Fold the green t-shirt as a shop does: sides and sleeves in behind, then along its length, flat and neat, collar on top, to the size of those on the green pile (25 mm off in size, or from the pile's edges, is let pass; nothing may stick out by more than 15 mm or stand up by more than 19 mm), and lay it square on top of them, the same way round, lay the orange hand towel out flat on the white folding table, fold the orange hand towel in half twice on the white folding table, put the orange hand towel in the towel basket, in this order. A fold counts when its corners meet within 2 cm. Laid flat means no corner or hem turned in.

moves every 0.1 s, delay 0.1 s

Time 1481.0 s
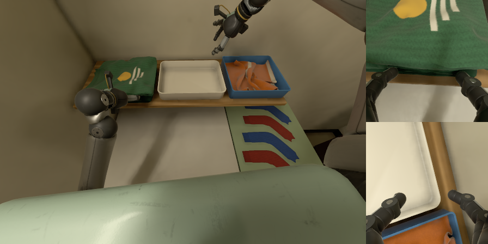C559 R537581404461586533515471594060t500460645i523601631m500538647r477603629e601525315 L434607349496570572600503503077t500549645i523400631m500454647r477398629e415629250 E494559

L499478501500500502500t500495500m500512500
L499476502501500502500t500495500m500512500
L500476503502500502500t500494500m500511500
L500477504503500502500t500492500m500505500
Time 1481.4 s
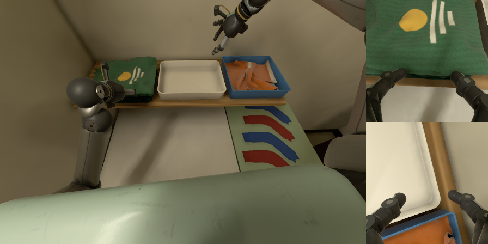C559 R537581404461586533515471594060t500460645i523601631m500538647r477603629e601525315 L434599350494569572600506503061t500543645i523400631m500465647r477398629e412627257 E494559

L499479506504500503500t500490500m500504500
L499480509505501503500t500495499i500498498m500509498
L500482511504501502500t500482496i500501500m500530490r500504503
L500483512504501502500t500498500i500498498m500499500r500500499
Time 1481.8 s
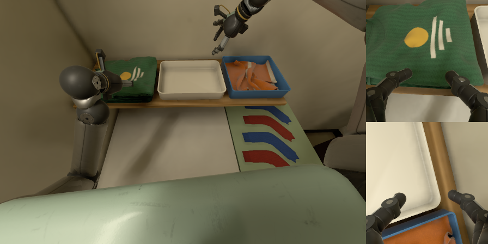C559 R537581404461586533515471594060t500460645i523601631m500538647r477603629e601525315 L434589353492565576600510503045t500535645i523400631m500472647r477398629e410623264 E494559

L500485512504501503500t500497501m500492502r500499499
L499487512504500502500t500500501m500485504
L499488511504500501500t500500501i500497498m500492502
L500492506i500497498m500497500
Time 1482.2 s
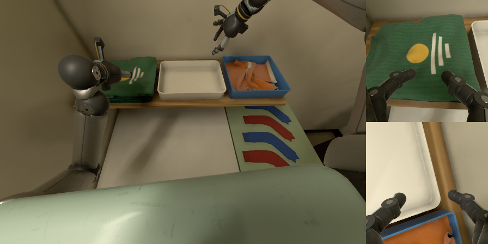C559 R537581404461586533515471594060t500460645i523601631m500538647r477603629e601525315 L434583359490560579599513502037t500530645i523401632m500475646r477398629e410620270 E494559

L500497501501500501500i500496497
hold
hold
B500500499
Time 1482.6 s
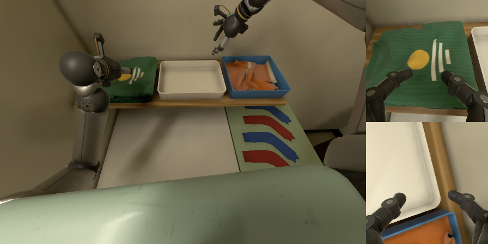C559 R537581404461586533515471594060t500460645i523601631m500538647r477603629e601525315 L434581361490558580599514503040t500529645i523398630m500472646r477397629e410619271 E494559

B502500491
B506500475
B510501458
B513501445
